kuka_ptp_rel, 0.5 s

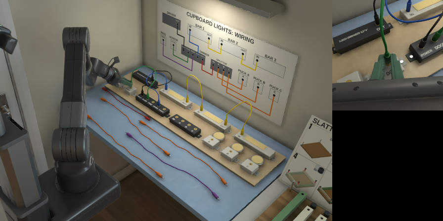R joints -47 67 73 -73 51 128, 653 365 67, 70 -34 -62, -44 -90 0, 11. Torso joints 503. Camera -469 -955 1233, 57 54 -61, 69 -72 1

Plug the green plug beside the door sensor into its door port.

PTP_REL {A1 0.14, A2 1.36, A3 -1.05, A4 1.06, A5 -0.81, A6 -0.46}
GRIP(0.0)
